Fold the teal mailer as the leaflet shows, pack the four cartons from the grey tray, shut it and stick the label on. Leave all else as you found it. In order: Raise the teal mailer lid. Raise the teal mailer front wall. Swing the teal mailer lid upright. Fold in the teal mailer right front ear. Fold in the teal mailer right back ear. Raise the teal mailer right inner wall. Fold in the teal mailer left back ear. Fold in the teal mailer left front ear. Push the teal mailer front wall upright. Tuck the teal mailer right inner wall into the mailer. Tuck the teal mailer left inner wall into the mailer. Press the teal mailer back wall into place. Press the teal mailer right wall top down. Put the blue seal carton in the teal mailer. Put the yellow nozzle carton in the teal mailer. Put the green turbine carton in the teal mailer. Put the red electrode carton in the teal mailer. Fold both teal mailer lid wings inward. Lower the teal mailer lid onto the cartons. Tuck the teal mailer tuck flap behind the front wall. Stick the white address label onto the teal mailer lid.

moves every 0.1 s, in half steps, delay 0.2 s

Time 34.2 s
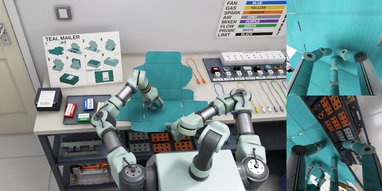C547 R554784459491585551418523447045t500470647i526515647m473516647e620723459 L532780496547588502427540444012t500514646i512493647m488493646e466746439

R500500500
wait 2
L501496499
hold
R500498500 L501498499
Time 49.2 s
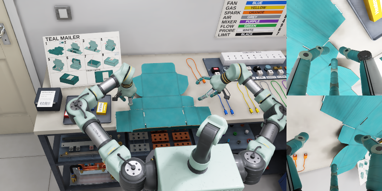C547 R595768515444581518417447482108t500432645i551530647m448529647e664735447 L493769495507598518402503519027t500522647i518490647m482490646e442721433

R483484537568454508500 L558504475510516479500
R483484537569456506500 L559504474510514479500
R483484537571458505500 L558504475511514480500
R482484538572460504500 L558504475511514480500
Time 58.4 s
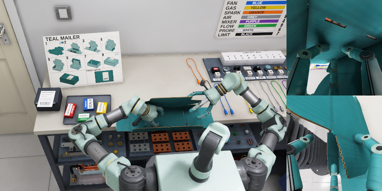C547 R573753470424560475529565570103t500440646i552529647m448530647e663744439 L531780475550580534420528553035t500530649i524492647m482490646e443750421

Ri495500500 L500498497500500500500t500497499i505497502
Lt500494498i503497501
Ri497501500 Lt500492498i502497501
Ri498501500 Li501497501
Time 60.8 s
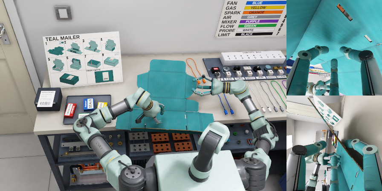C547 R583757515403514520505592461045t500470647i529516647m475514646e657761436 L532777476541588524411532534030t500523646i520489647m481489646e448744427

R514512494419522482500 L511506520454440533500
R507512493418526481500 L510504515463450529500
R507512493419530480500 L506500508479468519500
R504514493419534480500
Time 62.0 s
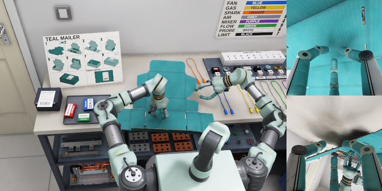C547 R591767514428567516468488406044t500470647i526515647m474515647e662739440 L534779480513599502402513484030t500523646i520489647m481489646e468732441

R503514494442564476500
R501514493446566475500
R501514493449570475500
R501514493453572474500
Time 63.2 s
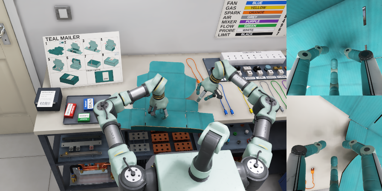C547 R594776512475597505404474510044t500470647i526515647m474515647e649725450 L534779480513599502402514484030t500523646i520489647m481489646e468732441

hold
L499504499500508506500t500503500i502499500m497498500
L501510499499518513500
L503516500499524516500
L503518500499524516500i501499500
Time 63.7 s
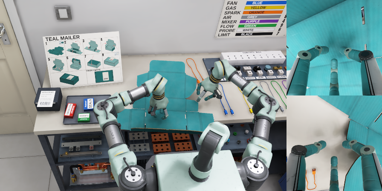C547 R594776512475597505404475512044t500470647i526515647m474515647e648725450 L534779480513599502402513485031t500524646i520488647m480489646e468731441

L501522499
L499522499
L497518503500498503500
L496516507500492500500
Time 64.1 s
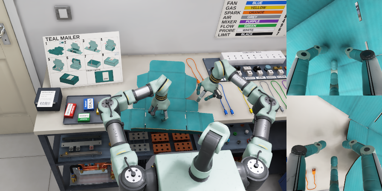C547 R594776512475597505404475512044t500470647i526515647m474515647e648725450 L535783480505600500400505498035t500526646i522487647m478487646e473729443

L494516511500486500500i498501500m501501500
L494516514500484500500t500496499i491505497m508505497
L492516517500482500500t500491497i483509493m514509494
L493516516501484499500t500488495i480511490m517510491
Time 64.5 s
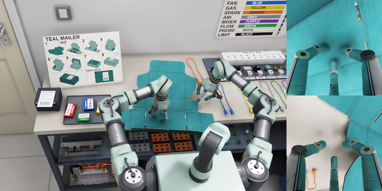C547 R594776511475597505404475512044t500470647i526515647m474515647e648725450 L534783481503600500400503495035t500525645i524487646m479487646e474729443

L494512509t500493498i490505495m509506495
L499508504501494499500t500511506i513492506m488493506
Lt500517508m485491507
Lt500520509m487492506
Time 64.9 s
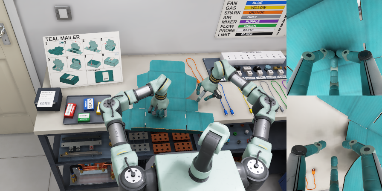C547 R594776512475597505404475512044t500470647i526515647m474515647e648725451 L533784484503600500401503486003t500513640i507497639m493496639e474730443

Lt500519507i510494504m490494504
L494512497t500519506i508495503m492495503
R504496476499498504500e518516490 L493510496t500519506i508495503m492495503
R519492435496496513500 L493506496t500519505
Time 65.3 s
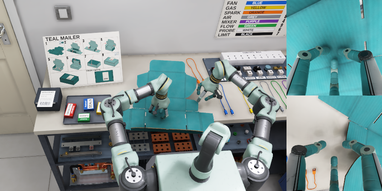C547 R595776512475597505404474512044t500470647i526515647m474515647e648725450 L534783484503600501401503485026t500519644i519489645m481489645e475730443

R537488396493494518500 L493500496t500519505
R546486374492492523500 L494496497
R548484365490492524500 L496492496i501500500m499500500
R547484364489492526500 L494490497t500509502i497502499m503502499
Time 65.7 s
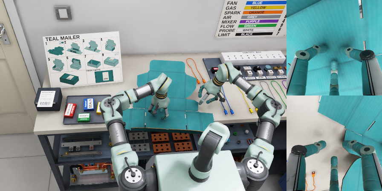C547 R597775504470595503405470511044t500470647i526515647m474515647e656728446 L534782484503600501401503485041t500527647i525485648m475485648e475729443

R538488364490494521500 L487488496500502497500t500503501m504502499
R524494361492494517500 L476486496500506497500t500494499i497502499
R510502358 L463488495501510499500t500488497m502501499
R497508357 L453492493500514500500t500488496
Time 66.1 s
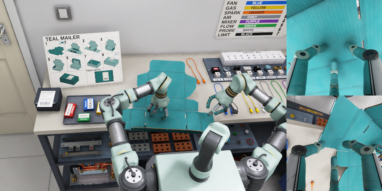C547 R604773482457590498410458508044t500470647i526515647m474515647e675732431 L533781484503600500401503485048t500540650i524486647m476486647e474728443

R490514359 L446496492500516500500
R487516359 L443498495500518500500t500496499
R489526386499500501500 L452502495500516500500
R492542428 L470510496
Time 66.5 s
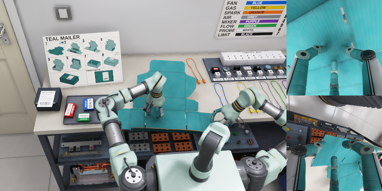C547 R605774459454589496411454508044t500470647i526515647m474515647e685734417 L527780483503600500400503492037t500528647i523487647m478487647e468727441

R497554472 L486516497
R499558499 L494518500
R500548514 L497514500
R499528524 L497508497500498500500
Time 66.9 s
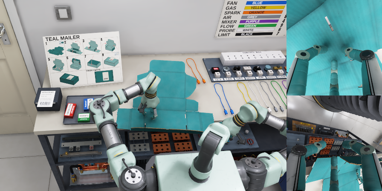C547 R604781444453588495412454508044t500470647i526515647m474515647e690735409 L521782483503600500400503499036t500526647i523487647m478487646e464727439

R500510531e490502518 L499506496500496500500
R503500534 L499506496500492500500i499500500
R507498535 L499506496499490499500
R509498531 L499506496499488499500
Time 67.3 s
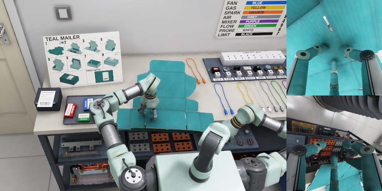C547 R604787448453588495412454508044t500470647i526515647m474515647e689738411 L521783483503600500400503499036t500525646i523487647m478487646e464728439

R507498530 L499506496499488499500
R506498528m498500500 L499506496500488500500
R506498528 L499506496500488500500t500501501i499501500
R506498528 L499506496500488500500
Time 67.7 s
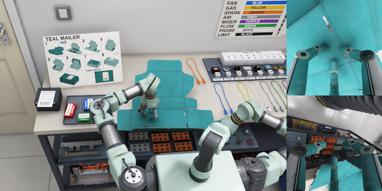C547 R606787453453588495412454508043t500470647i526515647m475515647e688737413 L521783483503600500400503493035t500525646i523487647m478487646e464729439

R504496524
Lt500502501
hold
hold
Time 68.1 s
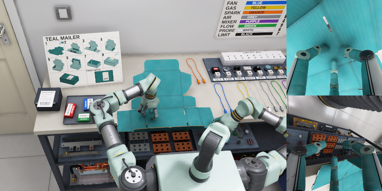C547 R607787458453588495412454508044t500470647i526515647m474515646e686738415 L520783483503600501401503487035t500525646i522487647m478487646e464729439

R499498499
Li500501500
hold
Lt500503500
Rm498501501
R499500499 Lt500503501
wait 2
R498494487 L499490496t500496499i493504498m507504498
R500486480 L506476494500498497500t500482493i477513488m523513488
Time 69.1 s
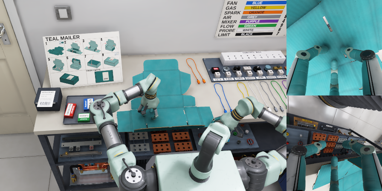C547 R607787459453588495412454508044t500470647i526515647m474516647e686738415 L521783483503600501401503486035t500526646i522488646m478487646e464729439

R497464486510508501500m499499500 L547476490501498490500t500471484i465520474m535520474
R492442500518516501500m501499500 L586482484503500483500t500472484i469518475m531518475
R483440509520518503500 L596498482501500482500t500513507i514490509m486491509
R483458509514512503500 L566502487i514489509m486490509
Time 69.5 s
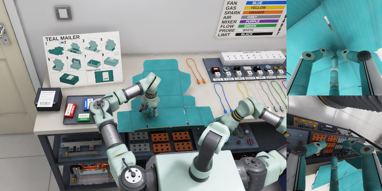C547 R607786457453588496412454508045t500470647i526515647m473516647e687737413 L522781483504600501401505486000t500510640i506498638m494498638e464728439

R487480504 Lt500513506
hold
hold
hold
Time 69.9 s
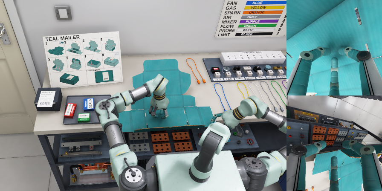C547 R605778459452588508413452511044t500470647i526515647m474515647e688735412 L535781481512599501402512486024t500521647i517490646m483491646e470732441

R493492499503502500500 L507498496501500499500
R487488499 L514502494500500497500
R475488500 L514506494
R465494499 L507510496
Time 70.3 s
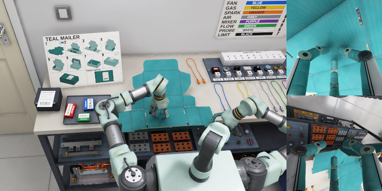C547 R605778459452587509413451511044t500470647i526515647m474515647e688735412 L535781481513599501402513486029t500523647i519489646m481489646e470732441

R458498498 L501512499501500499500
R456498496 L499514499
R456498496 L499518499
R458500503 L499522499
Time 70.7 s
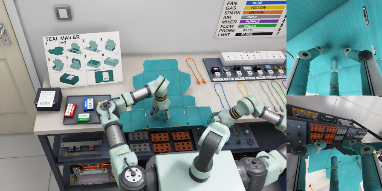C547 R600777460452587510413451511044t500470647i526515647m474515647e686736416 L537782480514599501402514485029t500522646i519489646m481489646e471733442

R466500529 L501522499t500502501
R475498557 Lt500503502
R478496579 Lt500504503
R474496584 Lt500505503
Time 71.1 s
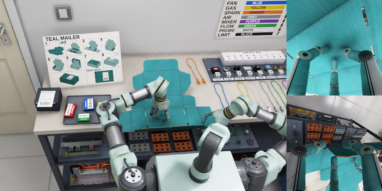C547 R593777460452587510413451511044t500470647i526515647m474515647e681737422 L537783480513599502402513485027t500520645i519489646m481489646e471734442

R458496574
R443498559503500500500 L501520499t500506504
R427498532i499502500 Lt500506504
R418498506i499503500 Lt500506504
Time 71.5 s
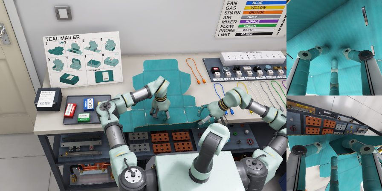C547 R589777473452587509413451511044t500470647i527513647m474515647e674738430 L537783480513599502402513485027t500521645i519489646m481489646e471733442

R419498477 Lt500507504
R426500455i500504500
R441500440i501504500 Lt500508504
R458498442e482500513
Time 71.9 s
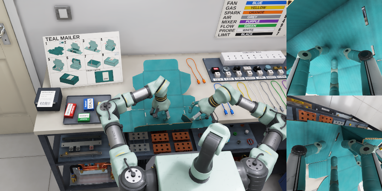C547 R577777476452587510413451510043t500470647i525513646m474515647e665740438 L537782480513599502402513485028t500521645i519489646m481489646e471733442

R474484475 L501522499500502497500t500509505
R487468516i503501501
R495454545 Lt500510505
R501450559
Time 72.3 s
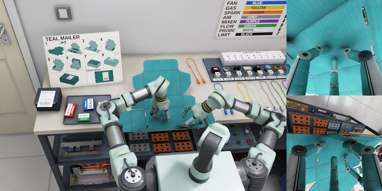C547 R568776468452587511413451511044t500470647i525517646m474515647e661740441 L537782480513599502402513485028t500521646i519489646m481489646e471733442

R518446576i501499500 Lt500511504
R538448587i500498500
R553462580
R561480563 Lt500512504
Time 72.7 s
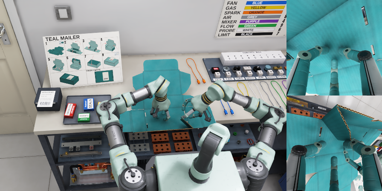C547 R568769477452587510413451511045t500470647i527517647m474515647e658735444 L537782480513599502402513486028t500521646i519489646m481489646e471733442

R565494547
R568500542 Lt500512504
R565504542500500497500
R561506543499500493500
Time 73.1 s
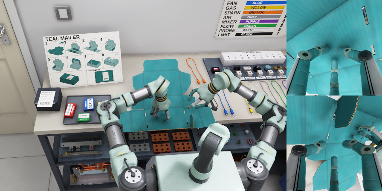C547 R578764489452587510414451511045t500470647i527515647m474515647e661731443 L537782480513599502402513486028t500522646i519489646m481489646e471733442

R558508543497500492500
R554512545498502490500
R539520543496502482500 Lt500511504
R522528544494500472500
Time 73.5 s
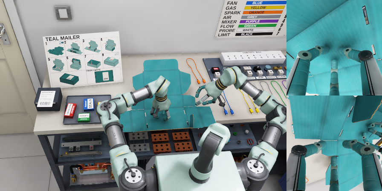C547 R589765496454588510412453511045t500470647i527515647m474515647e663730441 L537782480513599502402513486029t500522646i519489646m481489646e471733442

R506536542493500465500
R500538542493500462500
R493538538491500463500 Lt500510503
R486536534493500465500
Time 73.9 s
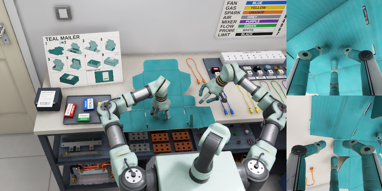C547 R595770503466594506407465512044t500470647i527515647m474515647e658726445 L537782480512599502402513486029t500522646i519489646m481489646e471733442

R483534531493500468500 Lt500510504
R478532528494500469500 L499522499
R458524517496500479500
R439516502
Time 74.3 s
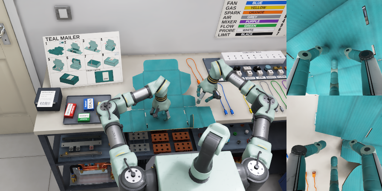C547 R594777509485599501402485513044t500470647i527515647m474515647e644723452 L537782480513599502402513486028t500522645i519489646m481489646e471733442

R449506483504500507500
R474498469507500521500
R495492462510500532500
R504490459512500537500
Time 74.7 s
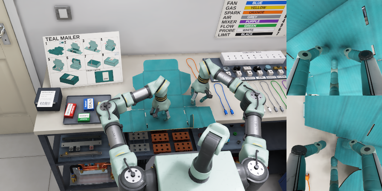C547 R586780510493600500401493513044t500470647i527515647m474515647e634722456 L537782480513599502402513486028t500521645i519489646m481489646e471733442

R501490459509500537500
R498488459507500535500m501500499
R494488460506500534500 Lt500510505
R490488459506500534500
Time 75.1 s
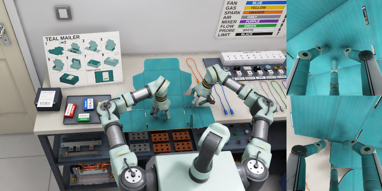C547 R585779504475597506404474512045t500470647i527515647m473515647e648729450 L537782480513599502402513486028t500522646i519489646m481489646e471733442

R473484454506500528500
R454482450504500521500m502501500
R433484460502500513500
R419494477m503502500
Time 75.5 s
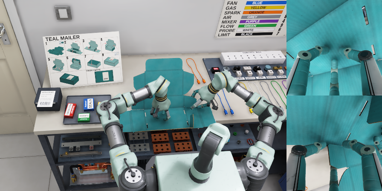C547 R583777498457590510411456512045t500470647i527515647m472514647e658736444 L537782480513599502402513486028t500522646i519489646m481489646e471733442

R414506502m503503500
R420516519499498499500
R437516530497498489500m502504500 Lt500510503
R456512530496500479500m500503500
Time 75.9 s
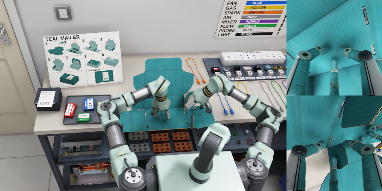C547 R571775493452587511413451511044t500470647i527515647m474513646e654738446 L537782480512599502402513486028t500522647i519489646m481489646e471733442

R468506527495500470500
R478500520495500470500
R494474492498500487500m497501501
R517446460503500508500
